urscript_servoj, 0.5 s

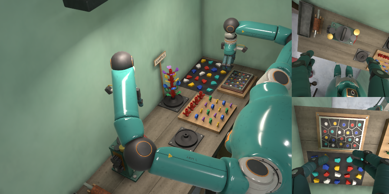R joints -41 77 73 111 -85 100 100, 254 -579 108, -1 -1 -100, 15 99 -1, 55, tips 0 -36 134, 12 35 135, -12 35 135. L joints 131 49 -62 79 -72 114 -23, 501 79 308, 0 0 -100, 0 -100 0, 126, tips 0 75 145, 12 -74 147, -12 -74 147. Torso joints 398. Base. Camera 78 821 1080, 34 -70 -63, -93 -34 -13
servoj([-0.7136, 1.3503, 1.2720, 1.9314, -1.4778, 1.7386, 1.7470]) # right
rq_move(145) # right
set_thumb([0.000, -0.036, 0.134]) # right
set_index([0.012, 0.035, 0.135]) # right
set_middle([-0.012, 0.035, 0.135]) # right
servoj([2.2875, 0.8496, -1.0846, 1.3853, -1.2482, 1.9918, -0.4045]) # left
rq_move(0) # left
set_thumb([0.000, 0.075, 0.145]) # left
set_index([0.012, -0.074, 0.147]) # left
set_middle([-0.012, -0.074, 0.147]) # left
set_torso([0.398])
set_base([0.000, 0.000, 0.0000])

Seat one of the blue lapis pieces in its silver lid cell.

servoj([-0.6731, 1.4628, 1.1577, 1.7257, -1.4841, 1.6547, 1.6005]) # right
rq_move(169) # right
set_thumb([0.000, -0.031, 0.129]) # right
set_index([0.012, 0.028, 0.131]) # right
set_middle([-0.012, 0.028, 0.131]) # right
set_base([0.000, 0.000, -0.0001])
